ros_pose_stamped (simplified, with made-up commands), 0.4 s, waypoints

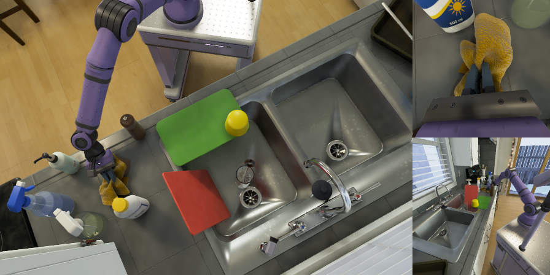R 1063 -170 233, 60 44 -67, 60 -80 1, 8. Camera 1155 278 1399, -26 -10 -96, -18 98 -5
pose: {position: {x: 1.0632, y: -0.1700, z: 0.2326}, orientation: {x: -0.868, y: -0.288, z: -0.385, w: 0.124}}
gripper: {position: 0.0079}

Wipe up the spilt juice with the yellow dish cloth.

pose: {position: {x: 1.0236, y: -0.1218, z: 0.2288}, orientation: {x: -0.828, y: -0.389, z: -0.368, w: 0.169}}
gripper: {position: 0.0045}
